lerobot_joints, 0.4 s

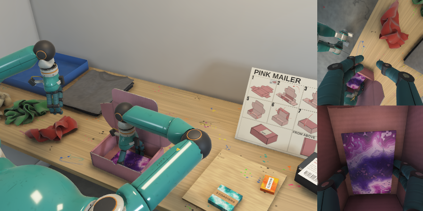R joints 125 51 -79 107 99 -87 86, 466 -42 19, -1 0 -100, 100 -5 -1, 102, tips 0 -59 147, 12 61 147, -12 60 146. L joints 133 83 -61 110 119 -111 -88, 431 236 217, 0 0 -100, 88 47 0, 29, tips 0 23 145, 12 -23 147, -12 -23 147. Torso joints 312. Base. Camera -320 -630 954, 71 41 -57, 47 -88 -4
{"right_j1.pos": 124.7, "right_j2.pos": 51.0, "right_j3.pos": -79.2, "right_j4.pos": 107.2, "right_j5.pos": 99.0, "right_j6.pos": -87.1, "right_j7.pos": 86.1, "right_grip.pos": 81, "right_thumb_x.pos": 0.0, "right_thumb_y.pos": -58.7, "right_thumb_z.pos": 147.5, "right_index_x.pos": 11.5, "right_index_y.pos": 60.9, "right_index_z.pos": 146.7, "right_middle_x.pos": -11.5, "right_middle_y.pos": 60.1, "right_middle_z.pos": 146.2, "left_j1.pos": 133.0, "left_j2.pos": 83.5, "left_j3.pos": -61.4, "left_j4.pos": 110.0, "left_j5.pos": 119.0, "left_j6.pos": -111.4, "left_j7.pos": -87.7, "left_grip.pos": 23, "left_thumb_x.pos": 0.0, "left_thumb_y.pos": 22.9, "left_thumb_z.pos": 145.1, "left_index_x.pos": 11.5, "left_index_y.pos": -22.5, "left_index_z.pos": 146.9, "left_middle_x.pos": -11.5, "left_middle_y.pos": -22.8, "left_middle_z.pos": 146.7, "t1.pos": 312.3, "forward.pos": 0.0, "left.pos": 0.0, "turn_left.pos": 0.0}

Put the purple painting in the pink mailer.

{"right_j1.pos": 127.0, "right_j2.pos": 51.7, "right_j3.pos": -77.2, "right_j4.pos": 106.2, "right_j5.pos": 101.7, "right_j6.pos": -89.8, "right_j7.pos": 85.5, "right_grip.pos": 80, "right_thumb_x.pos": 0.0, "right_thumb_y.pos": -59.5, "right_thumb_z.pos": 146.9, "right_index_x.pos": 11.5, "right_index_y.pos": 58.4, "right_index_z.pos": 146.8, "right_middle_x.pos": -11.5, "right_middle_y.pos": 58.5, "right_middle_z.pos": 146.4, "left_j1.pos": 133.1, "left_j2.pos": 83.5, "left_j3.pos": -61.4, "left_j4.pos": 110.1, "left_j5.pos": 119.0, "left_j6.pos": -111.4, "left_j7.pos": -87.7, "left_grip.pos": 23, "left_thumb_x.pos": 0.0, "left_thumb_y.pos": 23.6, "left_thumb_z.pos": 144.7, "left_index_x.pos": 11.5, "left_index_y.pos": -22.4, "left_index_z.pos": 147.0, "left_middle_x.pos": -11.5, "left_middle_y.pos": -22.7, "left_middle_z.pos": 146.8, "t1.pos": 312.3, "forward.pos": 0.0, "left.pos": 0.0, "turn_left.pos": 0.0}
